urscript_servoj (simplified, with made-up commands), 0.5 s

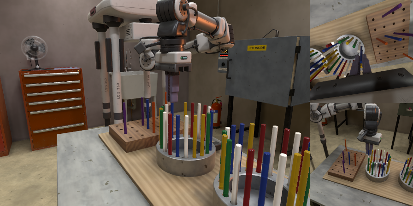R joints -29 103 82 96 76 97 23, 720 -185 171, 0 0 -100, -100 4 0, 7. Torso joints 627. Base. Camera 1190 -480 289, -86 45 -23, 46 89 -2
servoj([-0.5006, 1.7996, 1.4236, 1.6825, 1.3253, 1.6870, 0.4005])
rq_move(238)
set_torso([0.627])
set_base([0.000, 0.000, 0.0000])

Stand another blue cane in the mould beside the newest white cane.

servoj([-0.5066, 1.7641, 1.4639, 1.7121, 1.3643, 1.6474, 0.3894])
rq_move(254)
